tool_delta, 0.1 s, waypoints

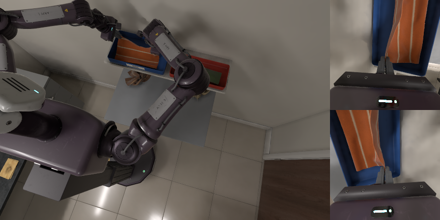R -36 846 606, 0 92 39, 25 -37 89, 2. L -255 839 675, 29 91 29, -26 37 -89, 2. Base. Camera 2041, 0 96 28, 100 0 0

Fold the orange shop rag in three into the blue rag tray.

R497489512501500500501 L499508511499501499501 B500500500
